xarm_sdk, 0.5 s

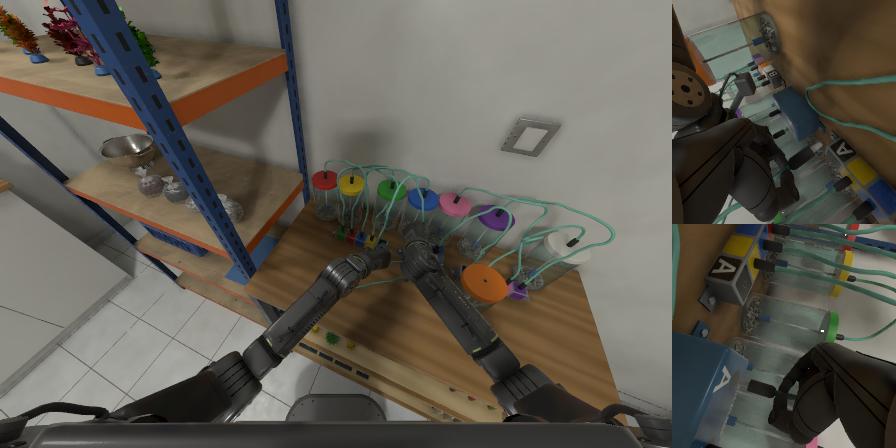R 580 -274 112, 49 -72 -49, 85 51 12, 0, tips 15 31 91, 16 44 93, 5 38 52, -8 36 47, -18 36 43. L 520 -123 115, 91 -9 -39, 14 99 10, 0, tips 15 -30 90, 16 -44 92, 5 -38 53, -9 -36 47, -18 -35 43. Base. Head 0 49. Camera 132 -1 672, 66 0 -75, 0 -100 0
right.set_servo_cartesian([580.4, -274.3, 112.0, 166.5, 59.8, 108.8])
right.set_gripper_position(0)
right.move_thumb(15.2, 30.5, 90.7)
right.move_index(15.7, 44.2, 92.6)
right.move_middle(5.4, 38.5, 52.2)
right.move_ring(-8.2, 36.5, 46.7)
right.move_little(-18.3, 35.8, 42.6)
left.set_servo_cartesian([519.6, -122.7, 114.6, 166.2, 66.2, 159.1])
left.set_gripper_position(0)
left.move_thumb(14.7, -30.2, 90.4)
left.move_index(15.8, -44.1, 92.0)
left.move_middle(5.3, -37.7, 52.7)
left.move_ring(-8.9, -36.2, 47.0)
left.move_little(-18.4, -35.5, 42.9)
base.move(0.0, 0.0, 0.0)
head.move(-0.1, 48.6)

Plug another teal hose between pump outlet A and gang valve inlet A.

right.set_servo_cartesian([581.1, -274.4, 111.0, 166.4, 59.7, 108.8])
right.set_gripper_position(3)
right.move_thumb(17.2, 45.7, 81.4)
right.move_index(19.6, 27.9, 80.4)
right.move_middle(5.4, 38.5, 52.3)
right.move_ring(-8.4, 36.9, 46.5)
right.move_little(-18.0, 35.8, 42.7)
left.set_servo_cartesian([519.3, -122.9, 114.4, 166.2, 66.2, 159.1])
left.set_gripper_position(1)
left.move_thumb(18.6, -54.3, 72.3)
left.move_index(21.6, -21.2, 70.8)
left.move_middle(5.3, -37.4, 52.7)
left.move_ring(-9.1, -36.4, 46.6)
left.move_little(-18.1, -35.5, 43.0)
base.move(-0.1, -0.2, 0.0)
head.move(0.1, 48.6)
